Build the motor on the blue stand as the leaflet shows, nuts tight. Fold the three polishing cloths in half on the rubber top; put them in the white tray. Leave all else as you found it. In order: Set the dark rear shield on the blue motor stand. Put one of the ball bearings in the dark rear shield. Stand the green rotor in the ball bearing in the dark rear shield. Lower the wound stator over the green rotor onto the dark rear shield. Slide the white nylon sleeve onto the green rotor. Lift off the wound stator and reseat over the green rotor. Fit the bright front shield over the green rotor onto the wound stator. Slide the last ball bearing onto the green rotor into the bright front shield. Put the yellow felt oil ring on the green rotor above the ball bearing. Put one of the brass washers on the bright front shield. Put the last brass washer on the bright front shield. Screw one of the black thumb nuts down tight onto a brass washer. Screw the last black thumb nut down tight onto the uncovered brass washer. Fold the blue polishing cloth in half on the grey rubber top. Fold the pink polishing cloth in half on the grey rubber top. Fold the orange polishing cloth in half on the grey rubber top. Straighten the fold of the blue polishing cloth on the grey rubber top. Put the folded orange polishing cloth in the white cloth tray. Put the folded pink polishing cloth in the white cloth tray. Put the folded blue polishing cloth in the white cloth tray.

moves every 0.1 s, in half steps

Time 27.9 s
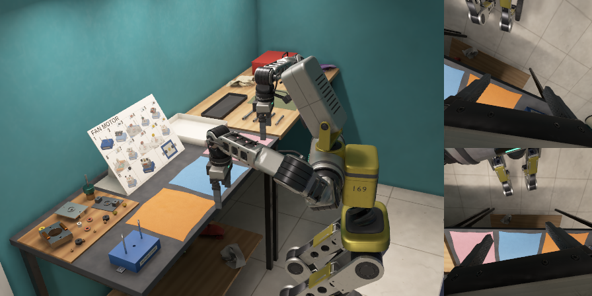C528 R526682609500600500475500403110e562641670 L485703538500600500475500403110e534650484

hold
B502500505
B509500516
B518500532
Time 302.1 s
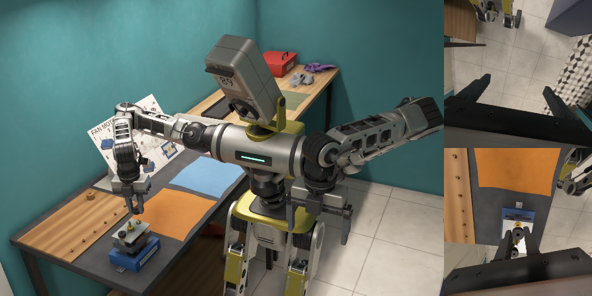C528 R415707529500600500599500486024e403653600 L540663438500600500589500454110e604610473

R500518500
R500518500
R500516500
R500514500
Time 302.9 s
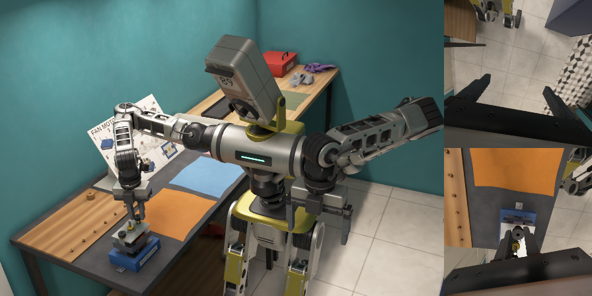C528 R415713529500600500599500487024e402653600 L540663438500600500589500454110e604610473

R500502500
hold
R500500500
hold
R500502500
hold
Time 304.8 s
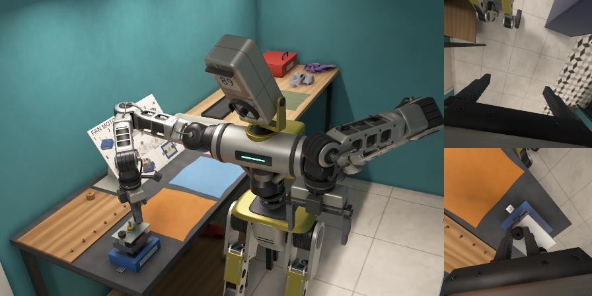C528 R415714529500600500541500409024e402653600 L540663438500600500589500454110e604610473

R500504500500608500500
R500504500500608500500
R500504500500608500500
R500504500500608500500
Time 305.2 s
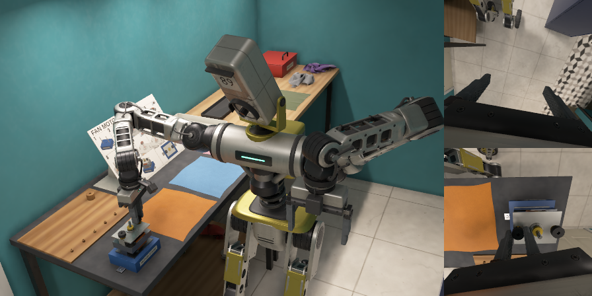C528 R415714529500600500463500407024e403652600 L540663438500600500589500454110e604610473

R500504500500608500500
R500504502500608500500
R500504502500608500500
R500504502500608500500e500506500
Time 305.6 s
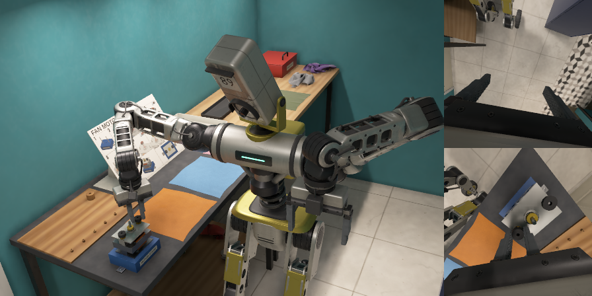C528 R415714529500600500407500462024e403652600 L540663438500600500589500454110e604610473

R500504502500608500500
R500504502500608500500
R500504502500608500500
R502504502500608500500
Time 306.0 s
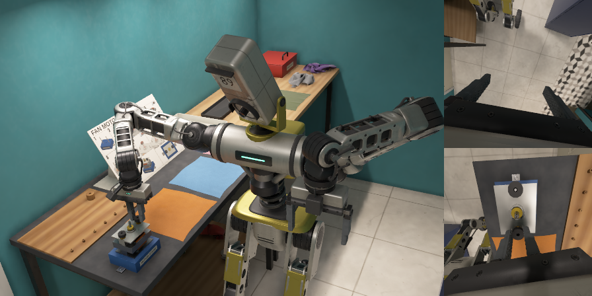C528 R415714529500600499405500531024e403652600 L540663438500600500589500454110e604610473

R502504502500608498500
R502504502500608498500
R502504502502608498500
R502504502502608498500
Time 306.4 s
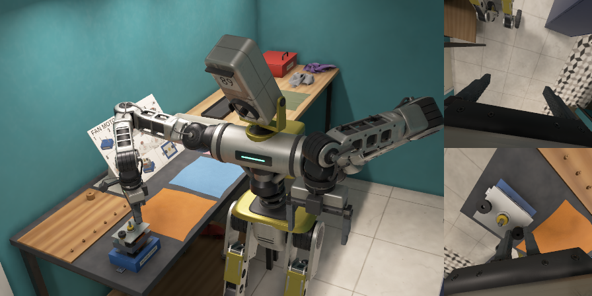C528 R415714529500600500466500594024e402652600 L540663438500600500589500454110e604610473

R502504500500608498500
R502504500500608500500
R502504500500608500500
R502504500500608498500
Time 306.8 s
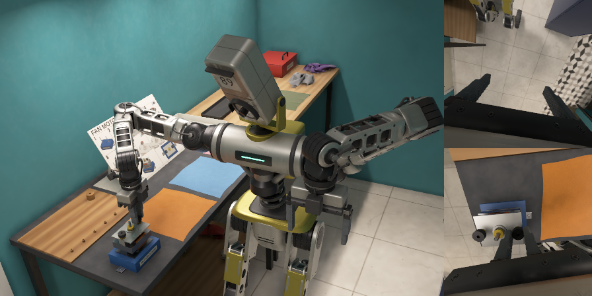C528 R415714529499600500544500590024e402652600 L540663438500600500589500454110e604610473

R502504500500604498500
R502504500500586500500
R502504500500562500500
R502502500500534498500
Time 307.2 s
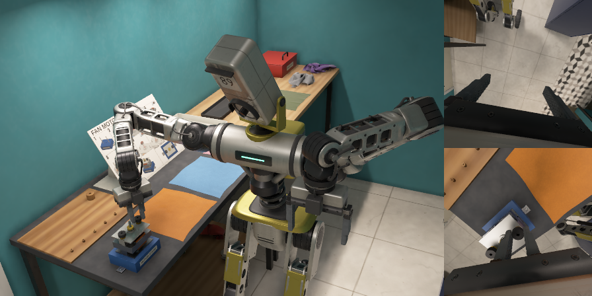C528 R415714529500600500585500553024e402652599 L540663438500600500589500454110e604610473

hold
R502502500500504500500
hold
hold
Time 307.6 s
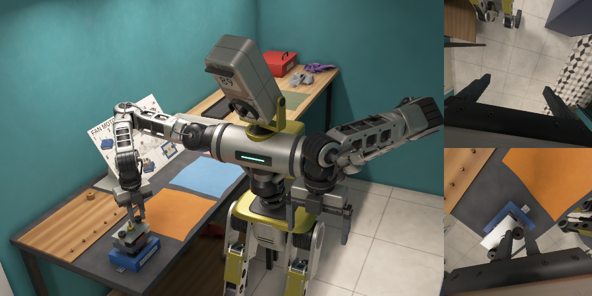C528 R415714529500600500586500550024e402652599 L540662438500600500589500454110e604610473

R502502500500500500510
R502502500500500500506
R500502500
hold
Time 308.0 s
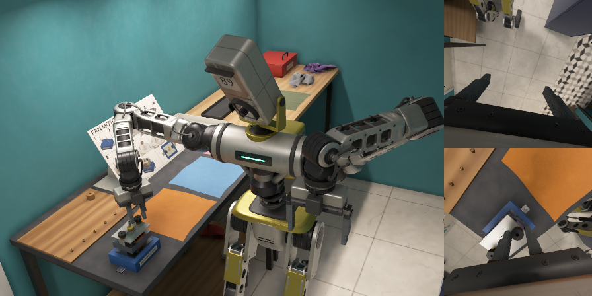C528 R415714529500600500586500550030e402652599 L540663438500600500589500454110e604610473

R500500500500496500500
R500500500500478500500
R500500500500456500500
R500500500500430500500
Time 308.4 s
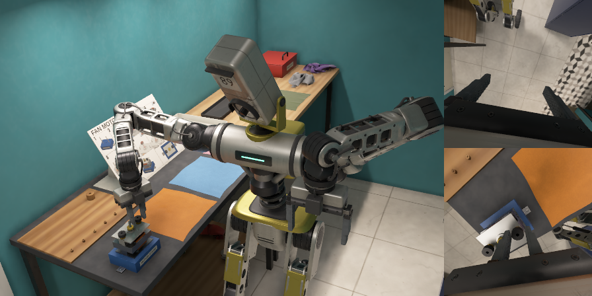C528 R415714529500600500572500569030e402652599 L540662438500600500589500454110e604610473

R500500500500410500500
R498500500500400500500
R498500500500398500500
R500500500500398500500
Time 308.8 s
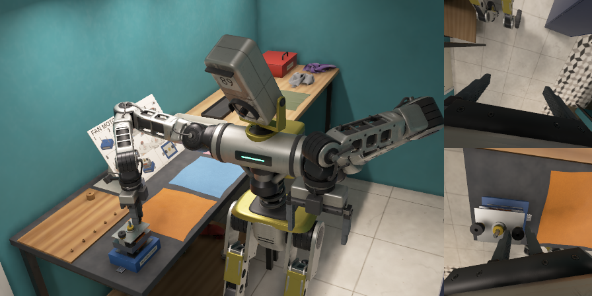C528 R415714529500600500506500600030e402652599 L540662438500600500589500454110e604610473

R500500500500398500500
R500500500500398500500
R500500500500398500500
R500500500500398500500
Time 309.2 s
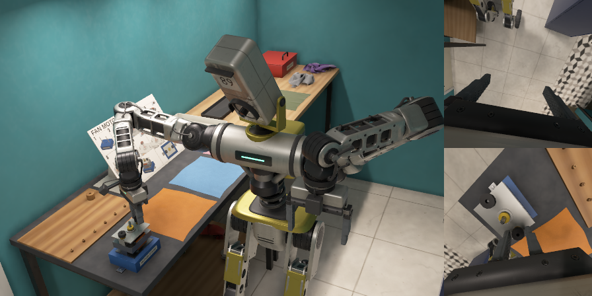C528 R415714529500600500435500576030e402652600 L540663438500600500589500454110e604610473

R500500500500398500500
R500500500500398500500e500506502
R500500500500398500500
R500500500500398500500
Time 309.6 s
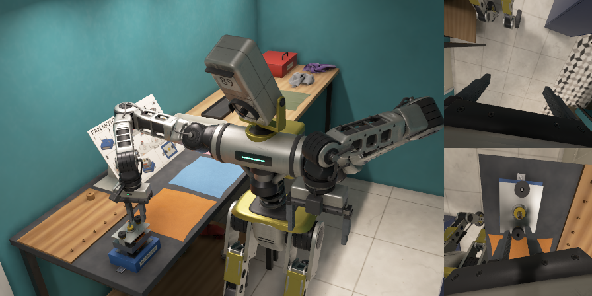C528 R415714529500600500400500509030e402653600 L540663438500600500589500454110e604610473

R500500500500398500500
R500500500500398500500
R500500500500400500500
R500500500500400500500
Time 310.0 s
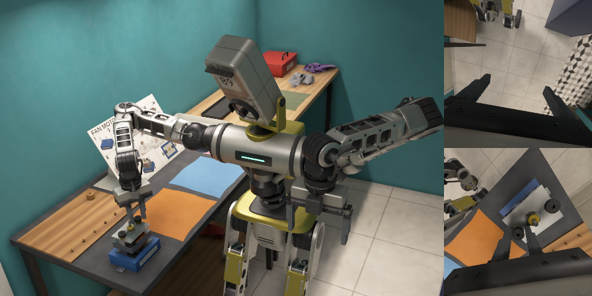C528 R415714529500600500422500438030e403652600 L540662438500600500589500454110e604610473

R500500500500398500500
R500500500500398500500
R500500500500398500500
R500500500500398500500
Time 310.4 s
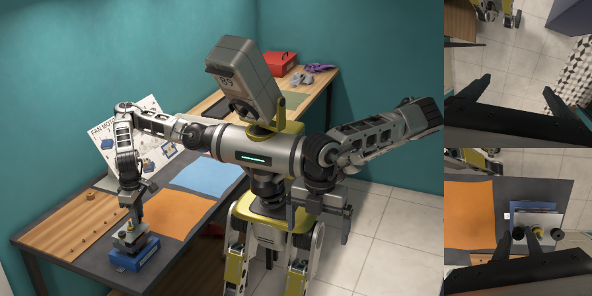C528 R415714529500600500487500401030e403652600 L540663438500600500589500454110e604610473

R500500500500398500500
R500498500500398500500
R500498500500398500500
R500500500500398500500
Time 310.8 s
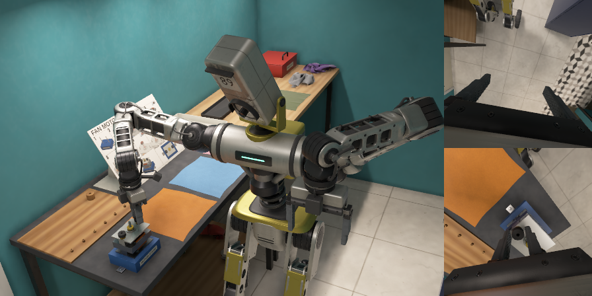C528 R415714529500600500560499420030e403652600 L540663438500600500589500454110e604610473

R500500500500398500500
R500500500500398502500
R500500500500402502500
R500500500500420500500
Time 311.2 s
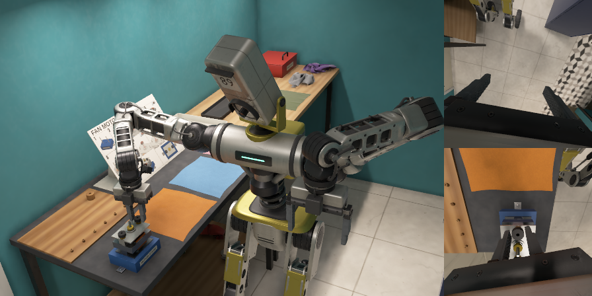C528 R415714529500600500598500481030e403652600 L540663438500600500589500454110e604610473

R500500500500442500500
R500500500500470500500
R500500500502490500500
hold
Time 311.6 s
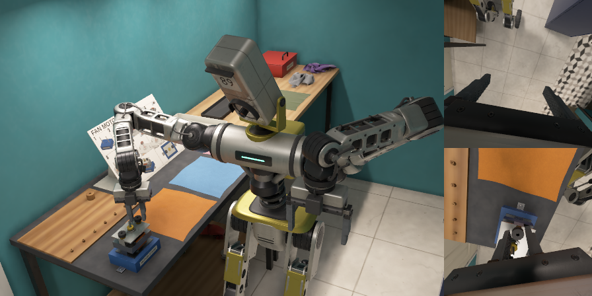C528 R415714529500600500600500501030e402653600 L540663438500600500589500454110e604610473

R500500500500500500492
R500500500
hold
R500500500500500500492
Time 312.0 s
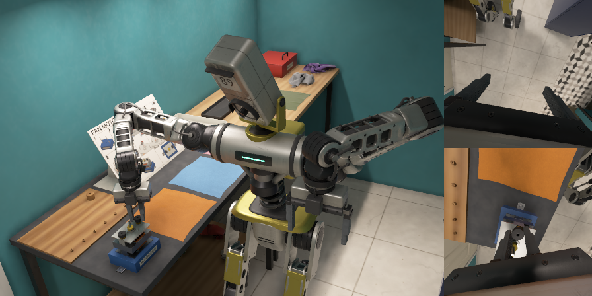C528 R415714529500600500600500501024e402653600 L540663438500600500589500454110e604610473

hold
hold
R500500500500504500500
R500500500500522500500
R500500500500544500500
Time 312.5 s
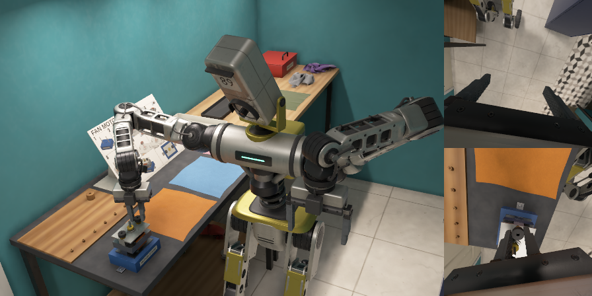C528 R415714529500600500599500490024e402653600 L540663438500600500589500454110e604610473

R500500500500570500500
R500500500500592500500
R500500500500600500500
R500500500500602500500
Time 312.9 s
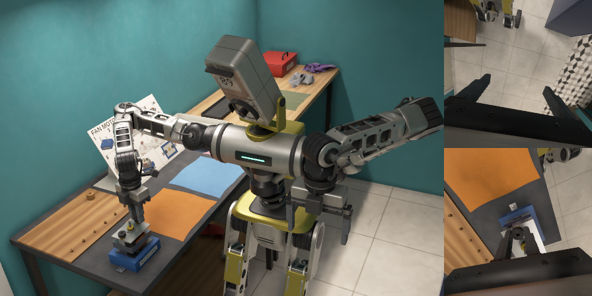C528 R415714529500600500577500437024e402653600 L540663438500600500589500454110e604610473

R500500500500602500500
R500500500500602500500e500504504
R500500500500602500500
R500500500500602500500
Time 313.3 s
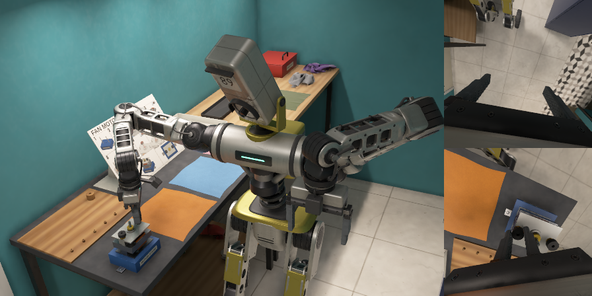C528 R415714529500600500502500400024e402653600 L540662438500600500589500454110e604610473

R500500500500602500500
R500500500500602500500
R500500500500602500500
R500500500500602500500
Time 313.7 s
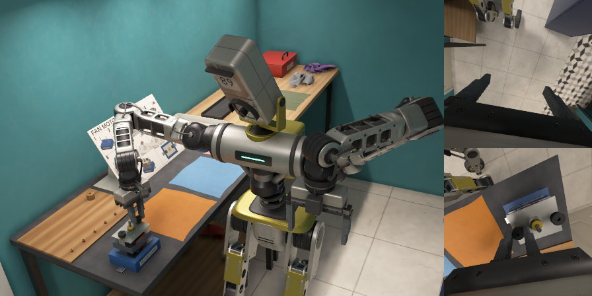C528 R415714529500600500432500427024e402653600 L540663438500600500589500454110e604610473

R500500500500602500500
R500500500500602500500
R500500500500602500500
R500500500500602500500
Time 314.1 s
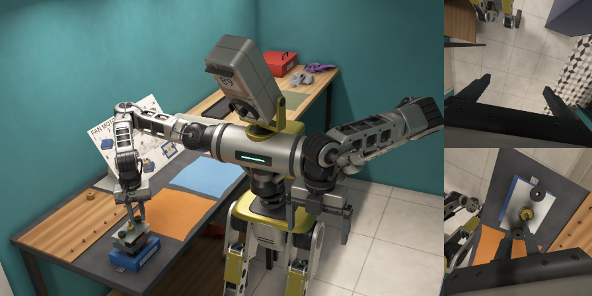C528 R415714529500600500400500495024e402652600 L540663438500600500589500454110e604610473

R500500500500602500500
R500500500500602500500
R500500500500602500500
R500500500500602500500
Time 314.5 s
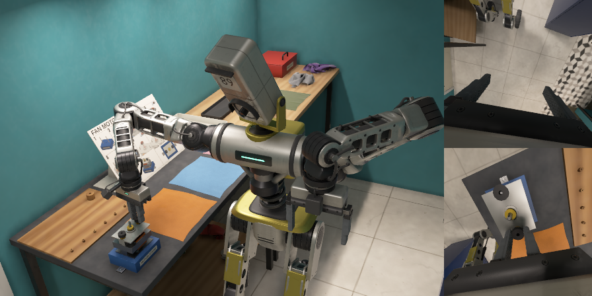C528 R415714529500600500424500565024e402652600 L540663438500600500589500454110e604610473

R500502500500602500500
R500502500500602500500
R500500500500602500500
R500500500500602500500
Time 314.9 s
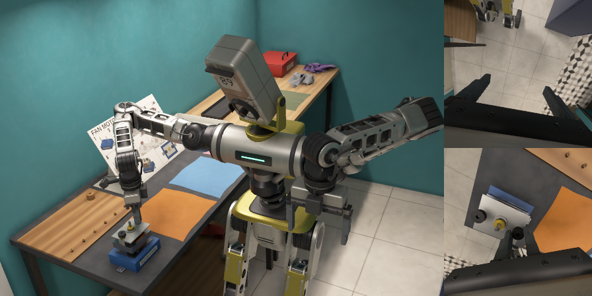C528 R415714529500600500491500600024e402652600 L540663438500600500589500454110e604610473

R500500500500602500500
R500500500500602500500
R500502500500602500500e498508500
R500502500500598500500
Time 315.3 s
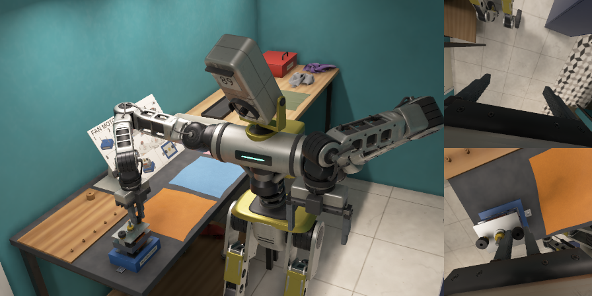C528 R415714529500600500563500578024e402653600 L540662438500600500589500454110e604610473

R500500500500580500500
R500500500500558500500
R500500500500532500500
hold
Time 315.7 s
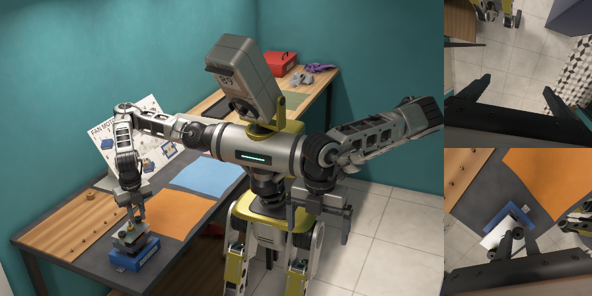C528 R415714529500600500586500551024e402653599 L540663438500600500589500454110e604610473

hold
R500500500500500500510
R500500500500500500506
hold
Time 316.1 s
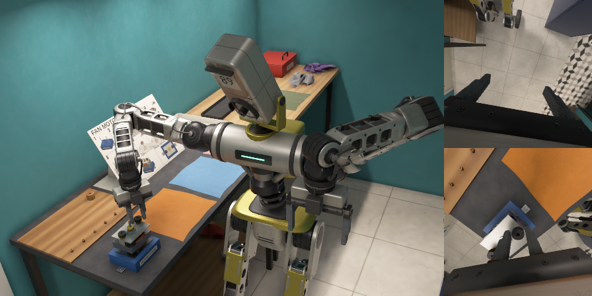C528 R415714529500600500586500550030e402653599 L540663438500600500589500454110e604610473

hold
R500500500500496500500
R500500500500478500500
R500500500500456500500
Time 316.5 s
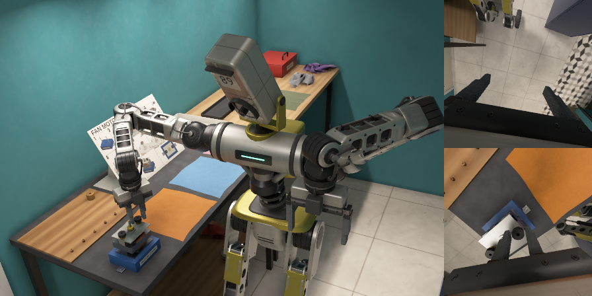C528 R415714529500600500580500560030e402653599 L540663438500600500589500454110e604610473

R500500500500430500500
R500500500500408500500
R500500500500400500500
R500500500500398500500
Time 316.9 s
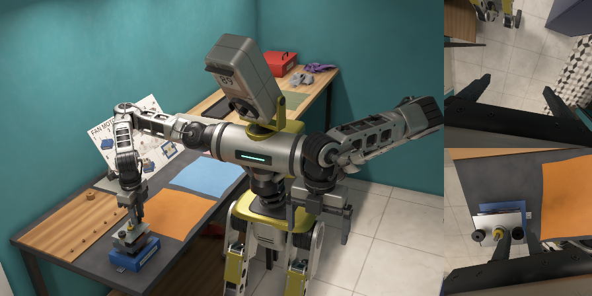C528 R415714529500600500525500597030e402653599 L540663438500600500589500454110e604610473

R500500500500398500500
R500500500500398500500
R500500500500398500500
R500500500500398500500
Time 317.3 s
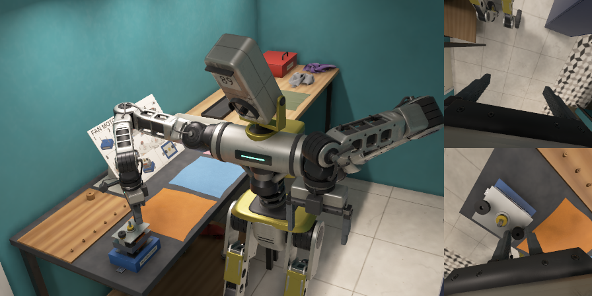C528 R415714529500600500450500587030e402653599 L540663438500600500589500454110e604610473

R500500500500398500500
R500500500500398500500
R500500500500398500500
R500500500500398500500
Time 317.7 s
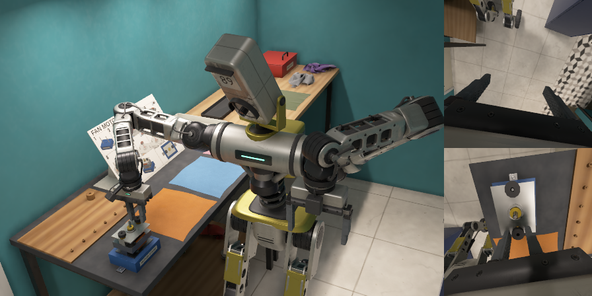C528 R415714529500600500404500528030e402653599 L540663438500600500589500454110e604610473

R500500500500398500500
R500500500500400500500
R500500500500400500500
R500500500500398500500
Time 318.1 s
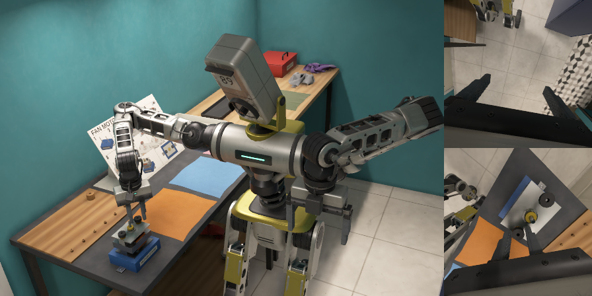C528 R415714529500600500411500454030e402652600 L540663438500600500589500454110e604610473

R500500500500398500500
R500500500500398500500
R500500500500398500500
R500500500500398500500
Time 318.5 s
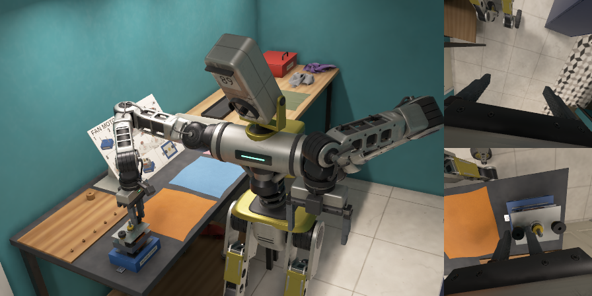C528 R415714529500600500469499405030e402652600 L540663438500600500589500454110e604610473

R500500500502398500500e498510500
R500500500502398500500
R500500500500398500500
R500500500500398500500
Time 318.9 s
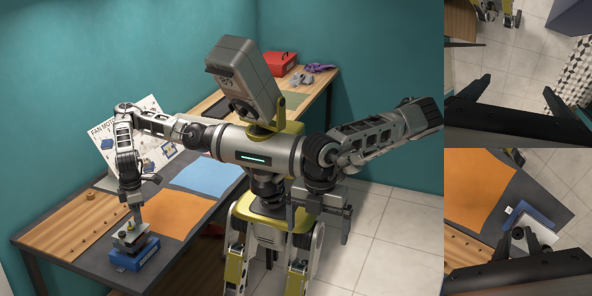C528 R415714529500600500544500410030e402653600 L540662438500600500589500454110e604610473

R500500500500398500500
R500500500500398500500
R500500500500398500500
R500500500502402500500
